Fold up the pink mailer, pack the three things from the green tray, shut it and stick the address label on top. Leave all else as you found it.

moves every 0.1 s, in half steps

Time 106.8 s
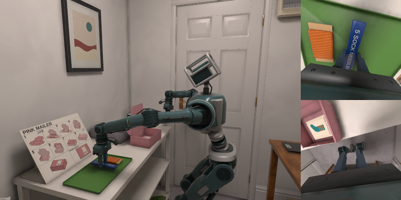C510 R534611643490597476540526588030e601565700 L432638506500600500461500408031e500564480

L534412549500528500500e516452484
L555440577500546500500e513456490
L567462593500556498500e511470493
L573472598500560498500
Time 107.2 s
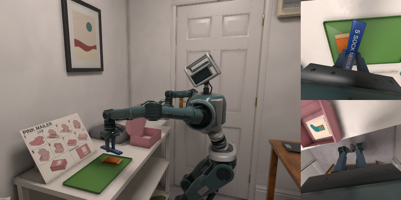C510 R534611643490597476540526588030e601565700 L443623520500600500435500424031e503555477

L574478600500562498500
L574482602500562500500
L574490602500560500500
L572494602500560498500e485482540
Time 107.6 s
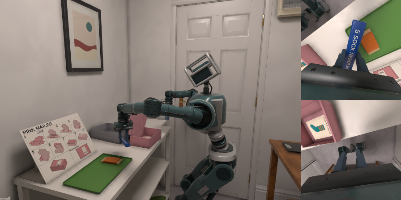C510 R534611643490597476540526588030e601565700 L459619542499600500408499462031e501552481

L572496602500562498500e481482552
L574496602500562498500e481486556
L574498602502558498500e480490564
L570500599502554498500
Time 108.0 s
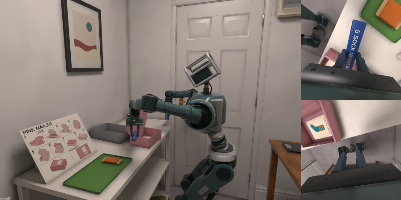C510 R534611643490597476540526588030e601565700 L476619564500600500400500507031e497549493

L563504592500542498500
L556506585500530498500
L549506581500520498500
L543508576500514496500
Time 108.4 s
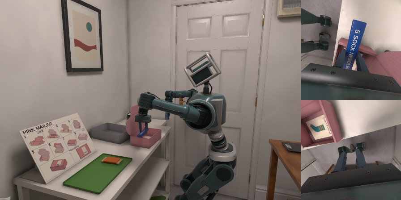C510 R534611643490597476540526588030e601565700 L489620583501600499405501532031e494549510

L541510574499510496500e499502574
L540510571499508496500e503502575
L538510569500506498500e506506569
L533508560500506498500e507508559
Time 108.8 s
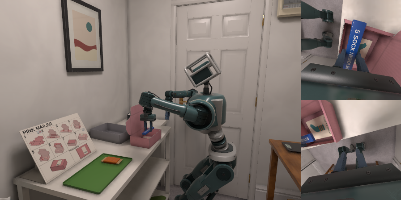C510 R534611643490597476540526588030e601565700 L498622599504600498408504539031e495550526

L523506541
L513502522500502498500
hold
L500500502
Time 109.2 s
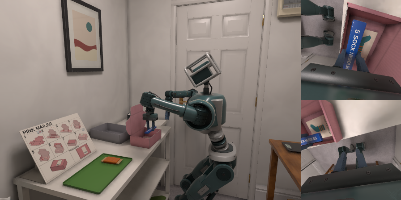C510 R534611643490597476540526588030e601565700 L501623605505600498409506541031e496551533

hold
hold
hold
L500516500
L500534500500502500500
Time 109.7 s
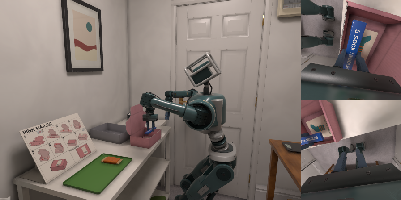C510 R534611643490597476540526588030e601565700 L501625605505600498409506541031e495551533

L498552500
L498562500
L500566500
L500564500500500502500
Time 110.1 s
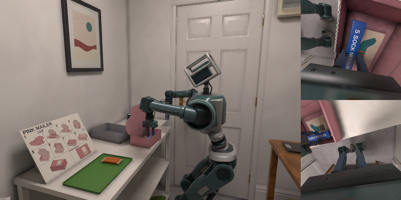C510 R534611643490597476540526588030e601565700 L501639605505600498409506541031e494558535

L500546500
L500526500
L500510500
hold
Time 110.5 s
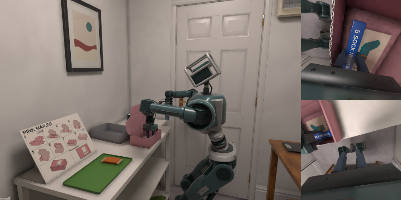C510 R534611643490597476540526588030e601565700 L501644605505600498409505541031e494562536

hold
L500504500
L500508500
L500500500
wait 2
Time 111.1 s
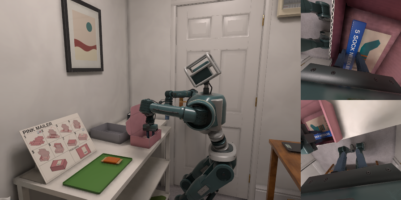C510 R534611643490597476540526588030e601565700 L501644605504600498409505541031e494562536

hold
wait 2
L500500500500500500507
hold
hold
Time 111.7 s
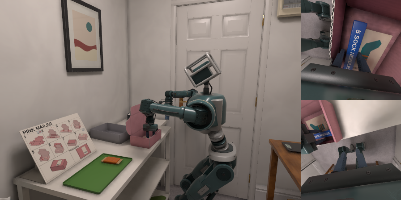C510 R534611643490597476540526588030e601565700 L501644605504600498409505541038e494562536

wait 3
L500498500
L500488500
L500476500
L500454500
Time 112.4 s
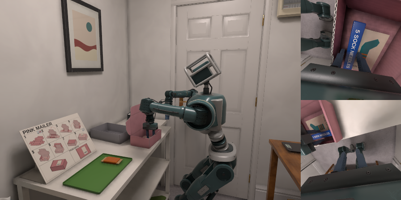C510 R534611643490597476540526588030e601565700 L501640605504600498409505541038e494561535

L502434500
L500424502
L500426502500500498500
L500452500
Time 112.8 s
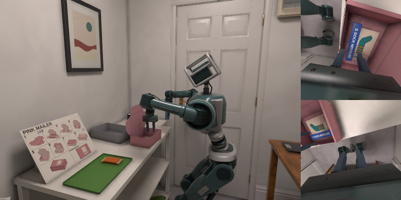C510 R534611643490597476540526588030e601565700 L501624605505600498409505541038e495553533

hold
hold
L500500500
L499498496500500500540
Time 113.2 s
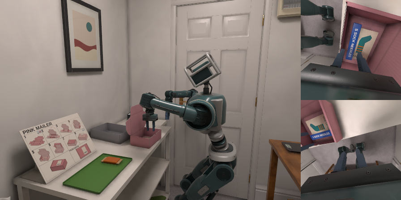C510 R534611643490597476540526588030e601565700 L501623605505600498409505541039e495552533

L479494461500496502540
L453488420501490504538
L444484400501486504500e495482397
L442484398501486504500e503484398
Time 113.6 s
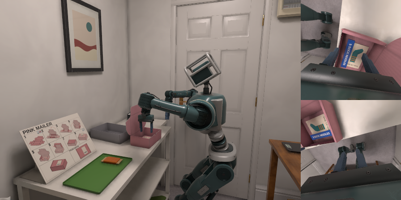C510 R534611643489597476540526588030e601565700 L491621588502600499406502534075e494550518

L440486400501478504500e508492402
L438490402500466502500e511500409
L431494405500450502500e514502421
L427498408500436502500e516502432
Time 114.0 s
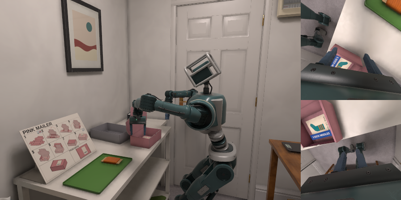C510 R534611643489597476540526588030e601565700 L477619567500600501400500504081e496549497

L424500410500426500500
L424504412498420500500
L426510416498418500500
L427514422500418500500
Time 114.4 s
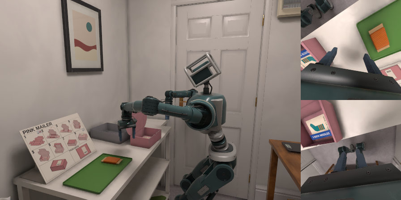C510 R534611643490597476540526588030e601565700 L460620548500600501416501446081e499551486

L429520425500420500500
L430524427498422502500e501510492
L436528432498428502500e498510498
L445532441500438502500e496516500
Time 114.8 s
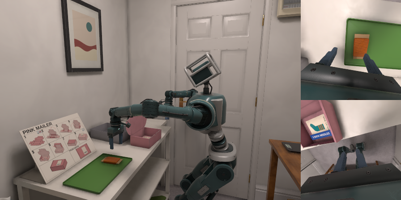C510 R534611643489597476540526588030e601565700 L445626533500600500459500409081e499554484

L462536451500460500500
L476532465500484500500
L489524478500496502500
L495514489
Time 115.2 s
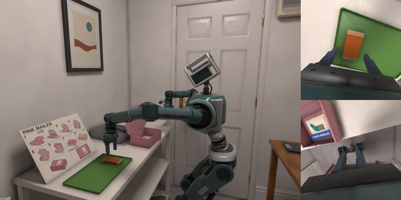C510 R534611643490597476540526588030e601565700 L440632526500600501472501404081e499558483

hold
hold
L500500500
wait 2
L500524496
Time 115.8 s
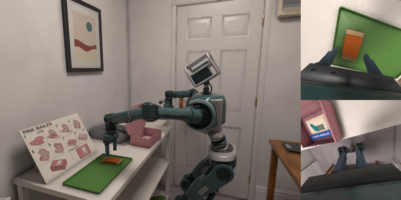C510 R534611643490597476540526588030e601565700 L440633526500600501471500404081e499558483

L501546494500498500500
L501548494
L500536498
L500530500
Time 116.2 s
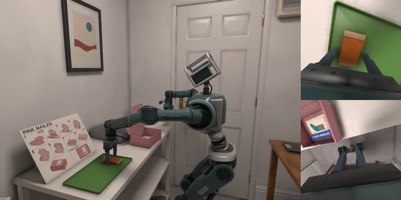C510 R534611643490597476540526588030e601565700 L440642525500600501472500404081e498563483

L500528502
L500518502
hold
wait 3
L500500498
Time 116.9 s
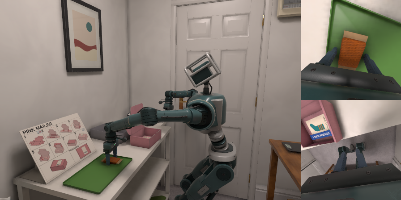C510 R534611643490597476540526588030e601565700 L440645526500600501472500404081e498564484

hold
hold
hold
L500500500500500500479
hold
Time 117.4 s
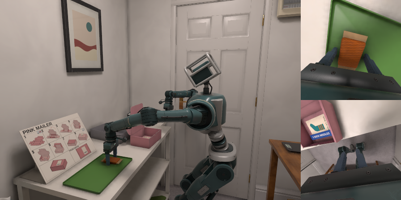C510 R534611643490597476540526588030e601565700 L440645525500600501472500404078e498564484

hold
hold
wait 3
L500498500
L500492500
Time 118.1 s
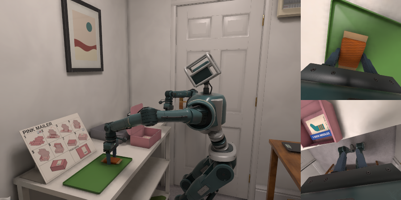C510 R534611643490597476540526588030e601565700 L440645525500600501472500404063e498564484

L500482500
L502454502500502500500
L505416509500508500500
L523404527500524500500e511452493
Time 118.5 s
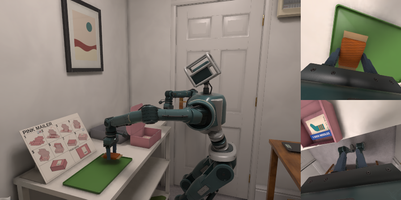C510 R534611643490597476540526588030e601565700 L440635526500600500470500405063e499560482

L547422556500550498500
L565446577500568498500
L572464585500578500500
L576476588500582500500
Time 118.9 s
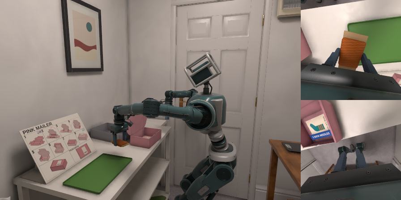C510 R534611643490597476540526588030e601565700 L454621541500600500430500429063e500553483

L578482590500582500500
L577488592500582498500e487484541
L577494592500582498500e486484551
L573498594500578500500
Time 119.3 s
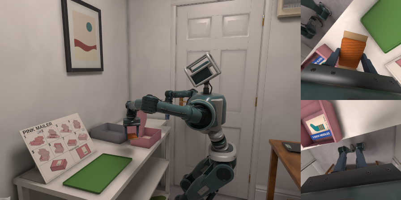C510 R534611643490597476540526588030e601565700 L471619560500600500401500485063e498549491

L569500595500572500500
L555502593500558500500
L538506587502540502500
L522506583502524502500
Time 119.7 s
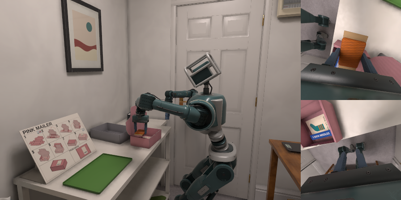C510 R534611643490597476540526588030e601565700 L483619580499600500404499529063e494549507

L512506580502514502500
L508508582502508502500e499504576
L508510582502508502500e505500577
L507508577501508504500e507506573
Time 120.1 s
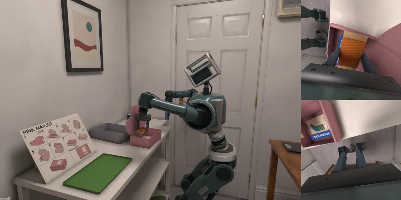C510 R534611643490597476540526588030e601565700 L486621598498600501407497538063e494550524

L505506571501506504500
L505506555502504502500
L502504534
L500502516502502502500
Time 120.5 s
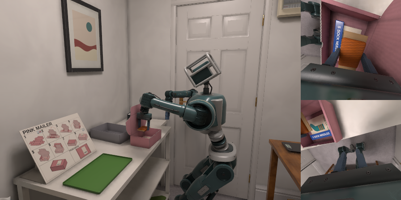C510 R534611643490597476540526588030e601565700 L487622610496600502409496541063e496552536

hold
hold
hold
L502516500
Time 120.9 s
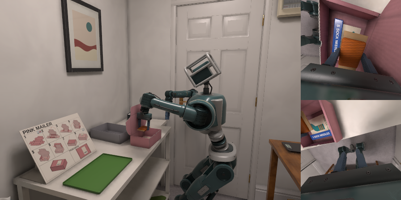C510 R534611643490597476540526588030e601565700 L487622611495600502409495541063e496552536

L504536502
L502554502
L500560502
L500566498
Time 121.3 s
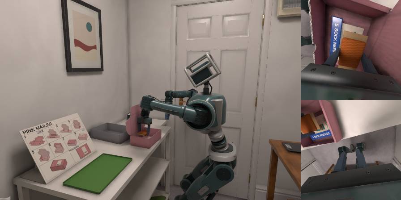C510 R534611643490597476540526588030e601565700 L488633611495600502409495541063e495558538

L500562498
L500544500
L498526500
hold
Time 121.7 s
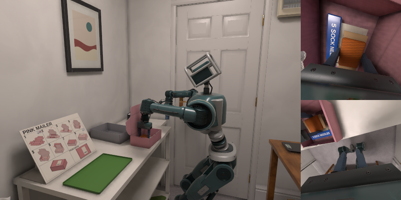C510 R535611643489597476540526588030e601565700 L488641611496600502409495541063e495563539

hold
hold
hold
L498510502
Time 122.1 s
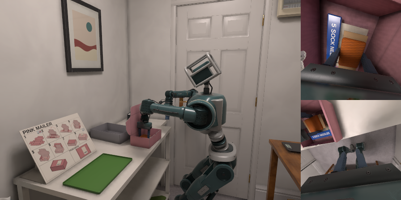C510 R535611643489597476540526588030e601565700 L488641611497600502409497541063e495563539

L496500501501500506500
L494500501
L496504501
L498508500
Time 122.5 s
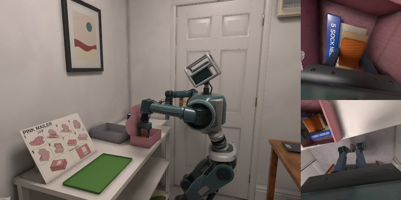C510 R535611643489597476540526588030e601565700 L487640611495600502409494541063e495562539

L498514500
L500518500
L500520500
hold
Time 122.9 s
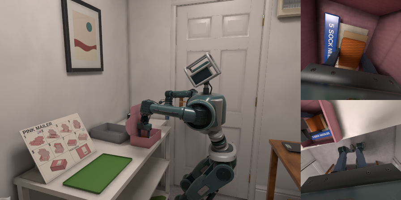C510 R534611643490597476540526588030e601565700 L487643611495600502409495541063e495564539

hold
hold
L500500500500500500507
hold
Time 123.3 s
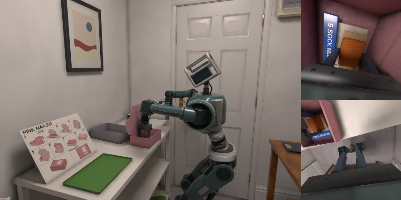C510 R534611643490597476540526588030e601565700 L487643611495600502409494541070e495564539

L500498498
L498496498
L498486500
L500474502
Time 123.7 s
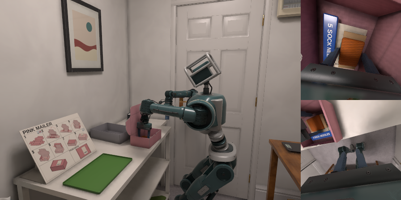C510 R534611643490597476540526588030e601565700 L487641611495600502409494541070e495563539

L504452500
L504434499
L504426499e505456491
L504432499e507456491
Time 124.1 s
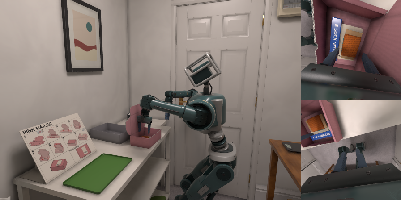C510 R534611643490597476540526588030e601565700 L488627611494600502409494541070e495556537

L502458498
hold
L500500500
hold
R496496501500506498520 L499496496500500498480
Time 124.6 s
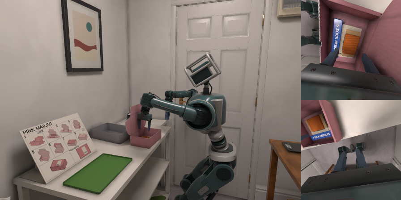C510 R534611643490597476540526588030e601565700 L488623611495600502409494541070e496552536

R473478509505534495500 L492470469
R447458518507566489500 L482442437499500496500
R437448520508580485500 L477430423
R437446522510582483500e434460480 L479430423499500496500
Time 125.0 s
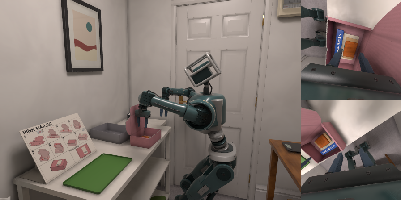C510 R525604646489598485574518565050e591561698 L484613599497600502409496541050e495547524

R437448522510582485500e437452474 L477430425497500494500
R437448520510582485500 L475428428
R435450518508584485500 L463426437499500496500
R430458512508582487500 L452428450
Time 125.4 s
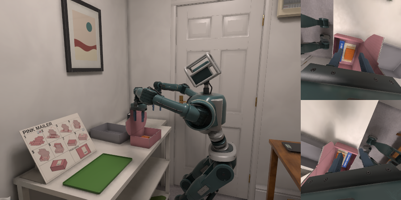C510 R511592651496600496599504509050e576551691 L478597584500600501409500542050e497542511

R414480497503574490500 L433452474500500496500
R405500486497562494500 L420478496503500494500
R421516488497542496500 L430504512
R446520495498522500500 L454514514500500498500
